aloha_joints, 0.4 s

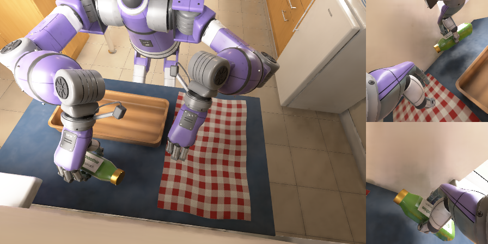R joints 125 13 -71 81 -131 101 -106, 637 -8 114, 0 0 -100, 96 -29 0, 45, tips 15 14 125, 21 73 125, 4 74 126, -13 74 122. L joints 108 57 -48 113 71 -87 30, 547 212 120, 0 0 -100, -95 31 0, 40, tips 15 -20 125, 21 -74 125, 4 -74 125, -12 -75 122. Torso joints 287. Base. Camera 746 222 597, -49 -1 -87, -11 99 5
[1.882, 0.995, -0.839, 1.967, 1.248, -1.522, 0.524, 0.41, 0.015, -0.020, 0.125, 0.021, -0.074, 0.125, 0.004, -0.074, 0.125, -0.012, -0.075, 0.122, 2.177, 0.220, -1.247, 1.411, -2.291, 1.765, -1.843, 0.46, 0.015, 0.014, 0.125, 0.021, 0.073, 0.125, 0.004, 0.074, 0.126, -0.013, 0.074, 0.122, 0.287, 0.000, 0.000, 0.000]

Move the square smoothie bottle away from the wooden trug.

[1.880, 0.998, -0.837, 1.969, 1.249, -1.520, 0.523, 0.41, 0.015, -0.019, 0.125, 0.021, -0.075, 0.125, 0.004, -0.074, 0.125, -0.012, -0.075, 0.122, 2.180, 0.217, -1.246, 1.409, -2.290, 1.768, -1.844, 0.31, 0.016, 0.036, 0.121, 0.021, 0.060, 0.123, 0.004, 0.067, 0.124, -0.013, 0.071, 0.121, 0.287, -0.024, 0.033, 0.051]
